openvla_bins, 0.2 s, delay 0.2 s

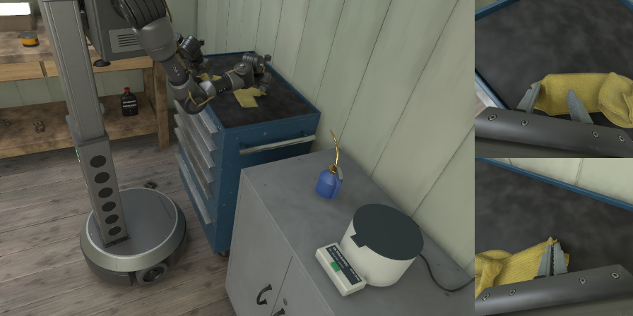R 117 -323 1519, 27 30 91, 88 31 -36, 3. L -154 -405 1589, 23 32 92, 85 39 -35, 52. Base. Camera 1343, 9 -76 -64

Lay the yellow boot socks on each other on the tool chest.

128 128 128 128 128 128 1 131 130 127 128 129 128 74 128 128 128
